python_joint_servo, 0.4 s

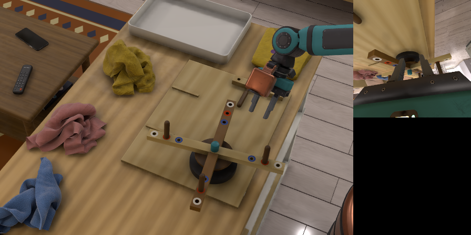R joints 22 0 116 41 66 -102, 642 -89 117, 29 53 -80, -88 47 0, 38. Camera 788 1028 1348, 6 -65 -76, -99 -11 2
arm.servo_j([0.383, -0.007, 2.029, 0.722, 1.149, -1.776])
arm.gripper.move(0.038)

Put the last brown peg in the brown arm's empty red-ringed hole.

arm.servo_j([0.354, 0.092, 1.891, 0.317, 1.162, -1.650])
